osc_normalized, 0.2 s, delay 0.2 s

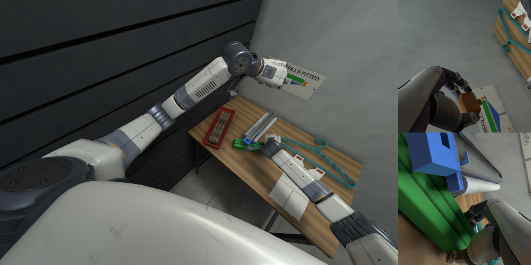R 617 -211 39, 16 -45 -88, 98 21 6, 50, tips 19 11 127, 24 76 127, 3 76 126, -10 40 66, -22 39 60. L 652 -61 406, 81 -19 -56, 20 98 -4, 33, tips 20 -25 126, 26 -73 126, 3 -72 124, -10 -40 66, -22 -39 60. Base. Camera 117 28 707, 54 22 -81, 37 -93 0

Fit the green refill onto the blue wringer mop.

[-0.110, 0.017, 0.061, 0.020, 0.013, 0.173, 0.28, 0.000, 0.000, 0.000, 0.000, 0.000, 0.000, 0.000, 0.000, 0.000, 0.000, 0.000, 0.000, 0.000, 0.000, 0.000, 0.000, 0.000, 0.000, 0.000, 0.000, 0.000, 0.62, 0.000, 0.000, 0.000, 0.000, 0.000, 0.000, 0.000, 0.000, 0.000, 0.000, 0.000, 0.000, 0.000, 0.000, 0.000, 0.000, 0.000, 0.000]
